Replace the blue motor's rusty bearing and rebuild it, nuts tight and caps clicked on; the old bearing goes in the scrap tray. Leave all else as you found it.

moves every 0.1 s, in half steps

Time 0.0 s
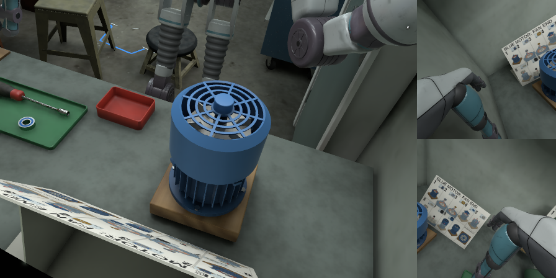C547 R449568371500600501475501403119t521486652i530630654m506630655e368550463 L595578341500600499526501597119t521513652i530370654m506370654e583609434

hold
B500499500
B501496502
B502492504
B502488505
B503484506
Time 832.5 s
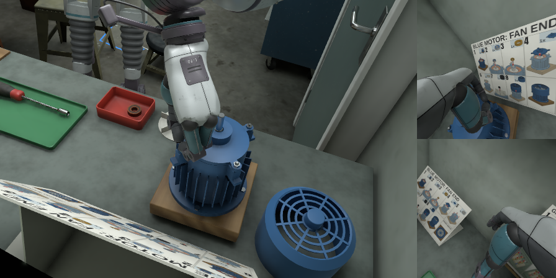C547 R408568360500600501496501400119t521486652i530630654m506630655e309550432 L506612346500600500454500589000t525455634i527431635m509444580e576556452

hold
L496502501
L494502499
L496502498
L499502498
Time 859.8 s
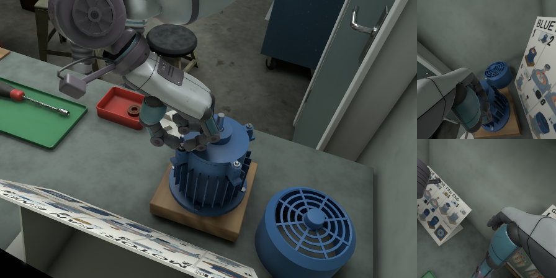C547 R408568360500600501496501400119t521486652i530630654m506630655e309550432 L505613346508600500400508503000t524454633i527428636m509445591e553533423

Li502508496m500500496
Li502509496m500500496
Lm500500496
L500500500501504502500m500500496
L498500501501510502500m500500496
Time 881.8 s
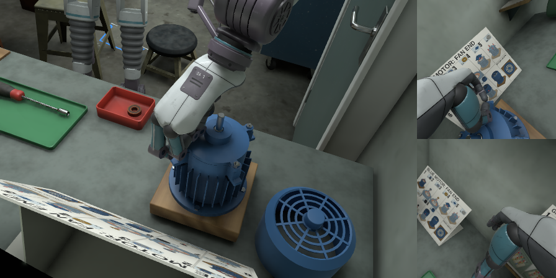C547 R408568360500600501496501400119t521486652i530630654m506630655e309551432 L505613346505600506563492577000t525454633i527429636m509445579e581516449

hold
L503500500500498500500t500494497i501506497m500499500
Lt500498499i500502499m500499500
Lt500501500i500499500m500501500
Lm500501500
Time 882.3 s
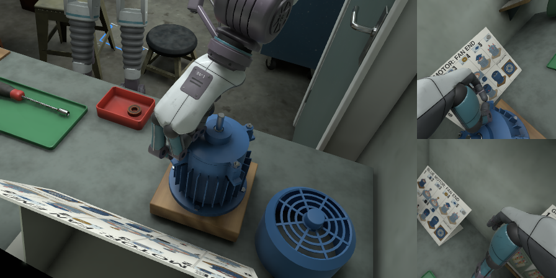C547 R408568360500600501496501400119t521486652i530630654m506630655e309551432 L506613346505600506562492578000t525454633i527429636m509445579e581516449

L503500500t500502500i500499500
Lt500502500i500499500
Lt500504500i500497500
Lt500505501
hold
Lt499504501
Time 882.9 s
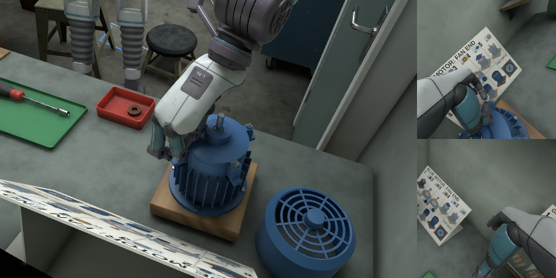C547 R408568360500600501496501400119t521486652i530630654m506630655e309551432 L506613346505600506562492578002t526457633i527425636m509445579e581516449

hold
L503500500500494500500e498490501
L503500500498484501500t499504501e501490504
L501498502498468501500t498504501e507498510
L502502506498454501500t499500500m500500504
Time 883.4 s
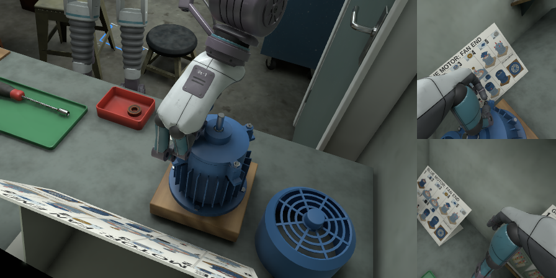C547 R408568360500600501496501400119t521486652i530630654m506630655e309550432 L506613347504600507548492588005t524461634i527425636m509445579e581515449

L501494502496446501500t500498499m500500507
L500490497496444501500t500497499m500501509
L500496500496438501500i499501500m500500508
L498500501494434499500m500500506e489506485
L498498501493432497500m500499504
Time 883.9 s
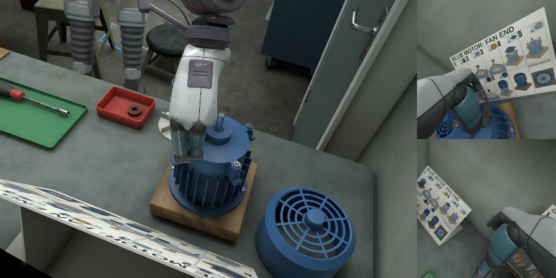C547 R408568360500600501496501400119t521486652i530630654m506630655e309550432 L506612346499600504493496600002t524458633i527426636m509446591e581516449

L498498501494422495500
L497502502494410495500e453510442
L496502501493400493500m500500501
L494500499493390490500e416512410
L493502500496392488500
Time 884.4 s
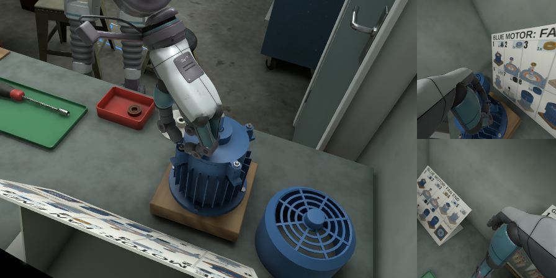C547 R408568360500600501496501400119t521486652i530630654m506630655e309550432 L506612346501600497417503555002t524458633i527426636m509446593e568519435

L492502499499404488500e409520422
L493506500501422492500
L496504501503444493500
L498508504504466495500
L498502501503484498500
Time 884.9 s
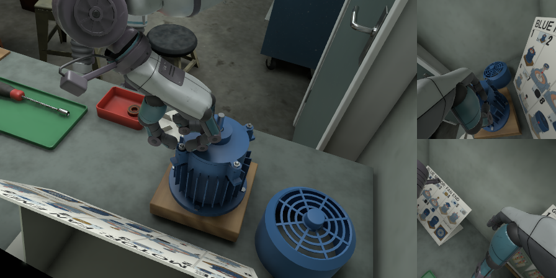C547 R408568360500600501496501400119t521486652i530630654m506630655e309550432 L505613347507600499400507504002t524458633i527426636m509446593e552525422

hold
hold
Lt500499500i500502499
Lt500495500i501506499
hold
Lt500496500i500500499
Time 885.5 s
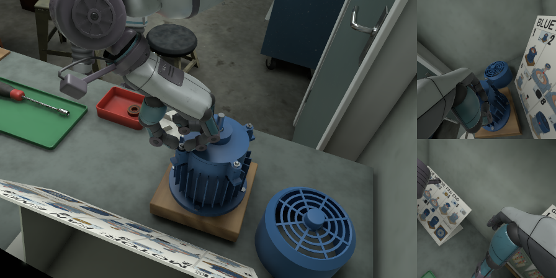C547 R408568360500600501496501400119t521486652i530630654m506630655e309550432 L505613347508600500400508503000t524454633i527429636m509446593e552525421

Lt500497500i500499499
Lt500500499i500503499
L499500498t500498498i501507498m500500497
Lt501495496i502510496m500501496
Lt501494496
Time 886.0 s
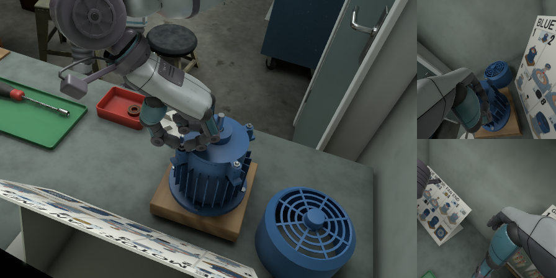C547 R408568360500600501496501400119t521486652i530630654m506630655e309550432 L505613347508600500400508503000t524454633i527429636m509446590e552525421

Lt501493497m500500496
L499500498500502500500m500500496
L499500498500506500500m500500496
L499502498500516500500m500500496e509488506
L502502499500548503500
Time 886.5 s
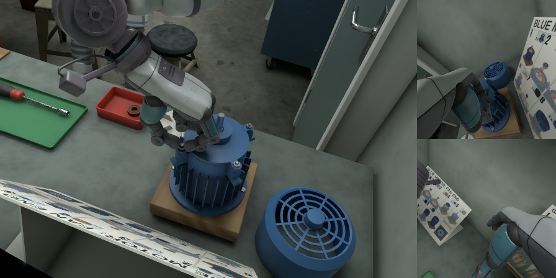C547 R408568360500600501496501400119t521486652i530630654m506630655e309550432 L505613347508600499401508509000t524454633i527429636m509446584e553524422

L503502498502582506500m500500496e568472550
L506502501504604509500
L506502501504614509500m500499497e595478587
L506500501506612508500
L504500499507604507500e569486579
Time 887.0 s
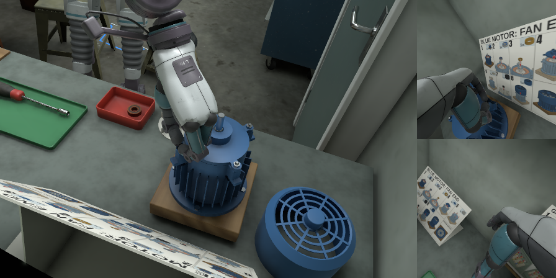C547 R408568360500600500496500400119t521486652i530630654m506630655e309550432 L505613346502600500447501585000t524454633i528430636m509445580e573518439

L504500499507592507500
L503500500505580506500e537490548
L503502500504572505500e525484531
L503502500505566504500e511476515
L503500500504560502500
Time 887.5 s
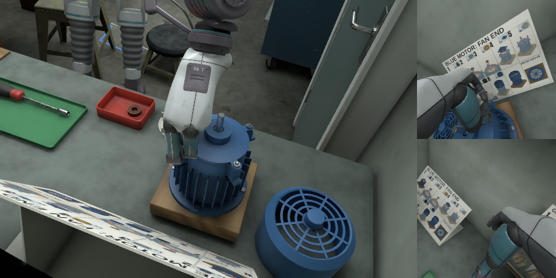C547 R408568360500600501496501400119t521486652i530630654m506630655e309551432 L505613346502600506518494598000t524454633i528429636m509445580e580514449

L503500500503556500500
L503500500503554500500
L503500500503548500500e496498495
L503500500501538502500
L503500500501522502500
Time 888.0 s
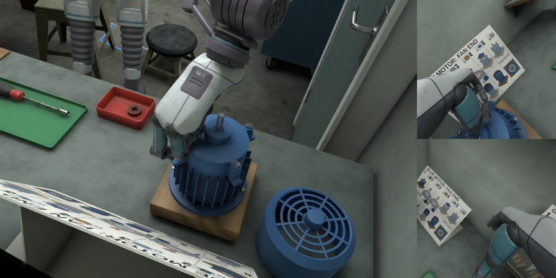C547 R408568360500600501496501400119t521486652i530630654m506630655e309551432 L506613346505600506560492580000t525454633i527429636m509445580e580513448

L503500500
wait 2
Lt501494497i501506497m500499499
Lt500498499i500502499m500500499
Lt500501500i500499500m500501500
Lm500501501
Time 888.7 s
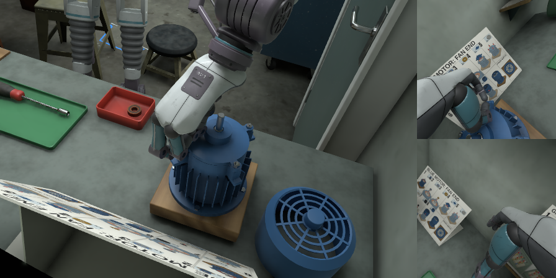C547 R408568360500600501496501400119t521486652i530630654m506630655e309550432 L506613346505600506562492578000t525454633i527429636m509445579e580514448

Lt500502500i500499500
Li500498500
Lt500504500i500497500
Lt500505501
hold
Lt499504501
hold
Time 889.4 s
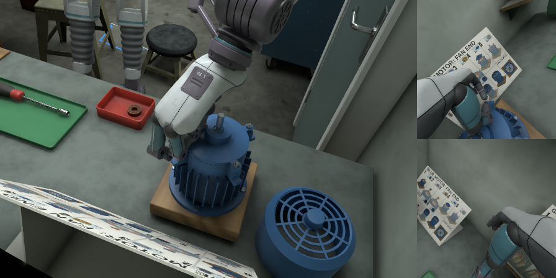C547 R408568360500600501496501400119t521486652i530630654m506630655e309551432 L506613346505600506562492578001t526457633i527425636m509445580e580514448

L501502502500494500500t498504501
L501500502498484501500
L504498502498468501500
L504496502498454501500t499502500
L501494502497448500500
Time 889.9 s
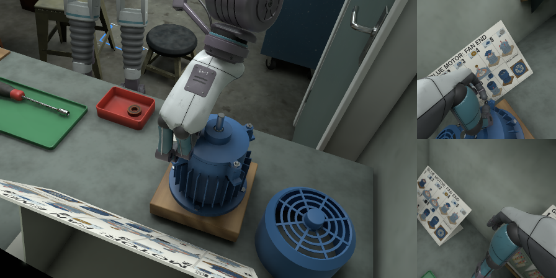C547 R408568360500600501496501400119t521486652i530630654m506630655e309551432 L506613346503600507539493592005t524461634i527425636m509445580e581512449

L498494501496446501500t500498500m500500506
L497496500494440499500t500497500i499500500m500500507
L498500501494434499500m500500508
L497500500493432497500m500500507
L498500501493424497500m500500506e471510464
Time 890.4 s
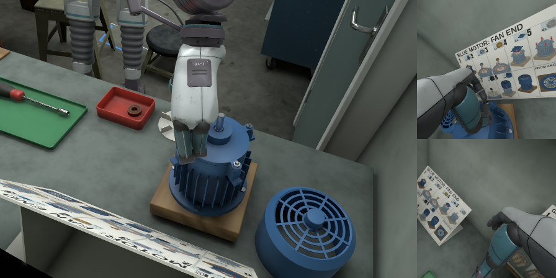C547 R408568360500600501496501400119t521486652i530630654m506630655e309551432 L506612347499600503480497598002t524458634i527425636m509446590e580515448

L496500501492412496500
L494500502493402493500e436508428
L493502500495392489500
L492500499496390488500e406516410
L492506499497402490500
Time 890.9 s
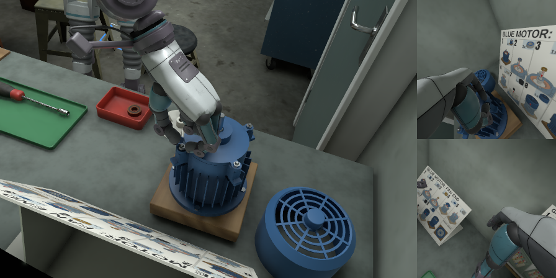C547 R408568360500600501496501400119t521486652i530630654m506630655e309550432 L506612346503600497409504541002t524458634i527425636m509446593e563518430

L493506500500420490500e424522439
L496506501503442493500
L496504501502464496500
L498504501503482498500
hold
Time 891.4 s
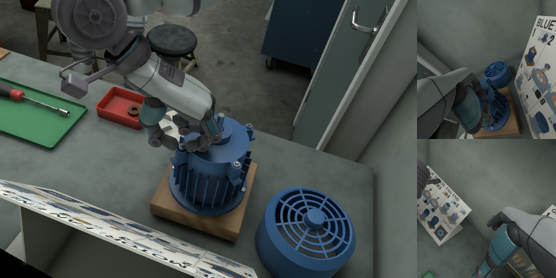C547 R408568360500600501496501400119t521486652i530630654m506630655e309550432 L505613346507600500400507503002t524458634i527425636m509446593e551523421

hold
Lt500499500i500502500
Lt500495500i501505500
Li501506500
Lt500495500i501506500
Lt500496499i500500499
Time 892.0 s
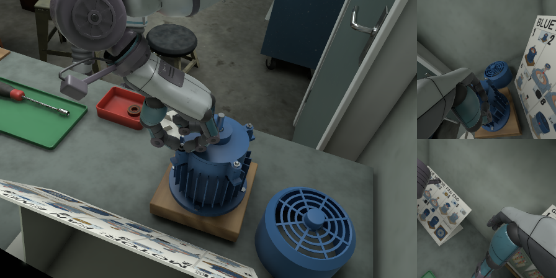C547 R408568360500600501496501400119t521486652i530630654m506630655e309550432 L505613346508600500400508503000t524454634i527429637m509446593e551523421

Lt500499498i500503498
Lt501496496i501506496m500500497
Lt501493496i502510495m500501496
hold
Lm500500496
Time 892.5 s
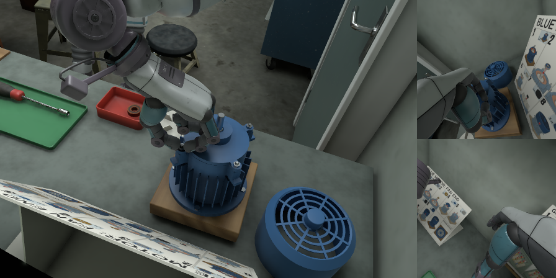C547 R408568360500600501496501400119t521486652i530630654m506630655e309550432 L505613346508600500400508503000t524454633i527429636m509446589e551523421

Lm500500496
L498500501500506500500m500500496
L498500501500514500500m500500496
L500500500500544503500e534480523
L503500500502580506500m500500496
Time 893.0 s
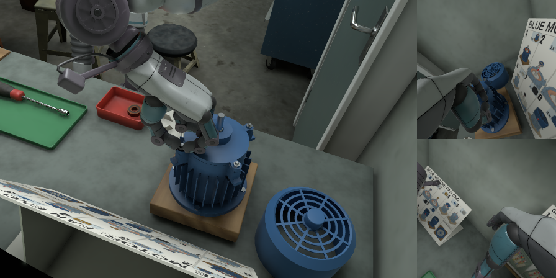C547 R408568360500600501496501400119t521486652i530630654m506630655e309550432 L505613346507600499402507518000t523454633i527429636m509446583e554521423

L504500502503604508500e586472571
L506500501504614509500m500499497
L506500501506610508500e588482587
L506500501507604507500
L504500499506594505500e557490565
